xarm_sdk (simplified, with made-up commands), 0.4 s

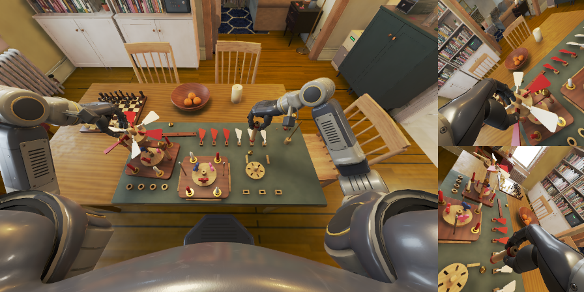R 477 -151 253, 1 2 -100, 52 85 3, 11, tips 15 34 124, 24 60 125, 6 60 125, -10 43 56, -22 42 51. L 412 340 317, 0 0 -100, -99 17 0, 23, tips 15 -27 125, 24 -66 125, 6 -66 125, -10 -40 66, -21 -39 59. Base. Head 0 58. Camera 102 0 711, 53 0 -85, 0 -100 0
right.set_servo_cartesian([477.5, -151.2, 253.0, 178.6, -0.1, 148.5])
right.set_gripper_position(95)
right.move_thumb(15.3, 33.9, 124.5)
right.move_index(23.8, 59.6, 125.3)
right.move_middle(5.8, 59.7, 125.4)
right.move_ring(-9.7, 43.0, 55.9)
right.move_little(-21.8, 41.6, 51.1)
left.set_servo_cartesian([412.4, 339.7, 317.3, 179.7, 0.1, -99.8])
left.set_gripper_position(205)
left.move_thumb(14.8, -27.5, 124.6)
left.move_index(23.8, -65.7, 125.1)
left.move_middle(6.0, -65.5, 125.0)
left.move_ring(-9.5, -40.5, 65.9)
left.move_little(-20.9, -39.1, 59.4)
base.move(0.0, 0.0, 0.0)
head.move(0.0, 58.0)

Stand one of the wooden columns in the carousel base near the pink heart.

right.set_servo_cartesian([414.3, -84.6, 287.1, 178.3, -0.4, 161.8])
right.set_gripper_position(0)
right.move_thumb(15.3, 45.9, 121.5)
right.move_index(22.6, 54.0, 123.7)
right.move_middle(6.4, 53.4, 123.4)
right.move_ring(-9.9, 42.4, 56.1)
right.move_little(-21.1, 40.8, 51.9)
left.set_servo_cartesian([412.3, 339.6, 317.3, 179.8, 0.1, -99.8])
left.set_gripper_position(208)
left.move_thumb(14.9, -27.3, 124.5)
left.move_middle(6.0, -65.4, 125.0)
left.move_ring(-9.6, -40.5, 65.6)
left.move_little(-20.7, -39.1, 59.5)
